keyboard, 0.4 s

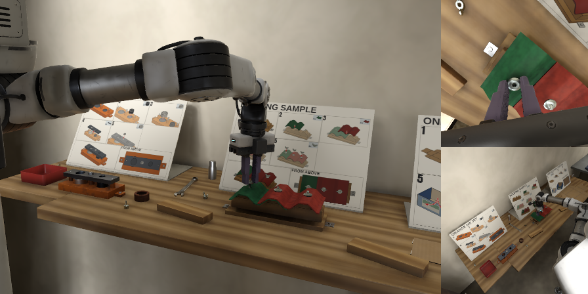R 88 306 969, -1 100 0, 88 1 48, 19. Base. Camera 396, 1 22 97, 100 -3 0

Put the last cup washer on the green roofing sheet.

> f9 x18
